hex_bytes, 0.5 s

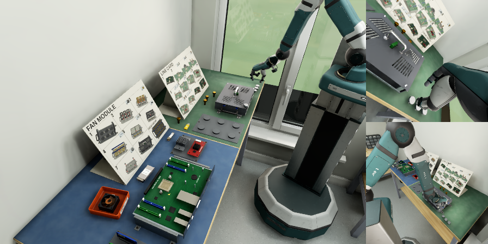R 470 735 1371, 8 99 14, -84 -1 53, 22, tips 15 21 124, 15 72 125, 7 44 75. Base. Camera 832, 0 62 79, 100 0 0

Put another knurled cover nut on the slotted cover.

43C87EAB784675F911C70800800800800800800800800800800800800
